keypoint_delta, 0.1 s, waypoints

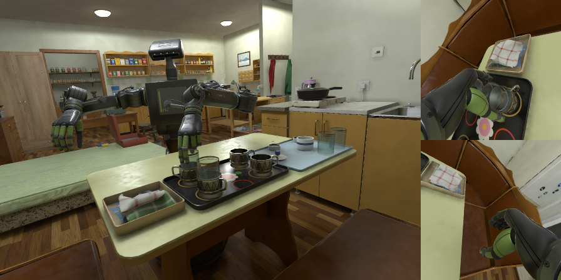R -508 174 778, 1 99 -14, 13 -14 -98, 60, tips 15 10 125, 21 84 125, 4 85 126, -12 84 122, -28 87 109. L -92 222 732, 1 100 1, 16 -1 99, 88, tips 15 5 125, 24 -99 126, 6 -98 126, -10 -40 62, -21 -39 57. Base. Camera 328, -2 23 97, 100 7 0

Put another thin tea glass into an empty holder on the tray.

R501500500499500505501499496t500500500i500500500m500500500r500500500l500500500 L500494500500500504499500495t500500500i500501500m500500500r500500502l500500502 B500500500
